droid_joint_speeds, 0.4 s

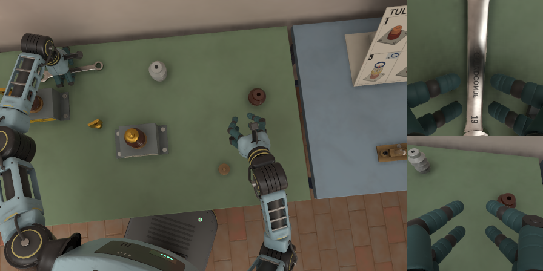R joints 20 25 -12 128 -142 88 -87, 519 -142 190, 63 39 -67, 53 -85 0, 26, tips 19 -21 131, 19 21 131, -19 21 131, -19 -21 131. L joints 64 47 -66 41 -105 80 -160, 554 486 1, 0 0 -100, -89 -46 0, 29, tips 19 23 108, 19 -22 108, -19 -22 109, -19 23 109. Torso joints 694. Base. Camera 332 -79 1127, 13 4 -99, 29 -96 0

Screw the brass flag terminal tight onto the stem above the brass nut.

[0.00, 0.00, 0.00, 0.00, 0.00, 0.00, 0.00, 0.77, 0.000, 0.000, 0.000, 0.000, 0.000, 0.000, 0.000, 0.000, 0.000, 0.000, 0.000, 0.000, 0.06, 0.16, 0.01, 0.29, 0.01, 0.16, 0.13, 0.74, 0.000, 0.000, 0.000, 0.000, 0.000, 0.000, 0.000, 0.000, 0.000, 0.000, 0.000, 0.000, 0.000, 0.000, 0.000, 0.000]
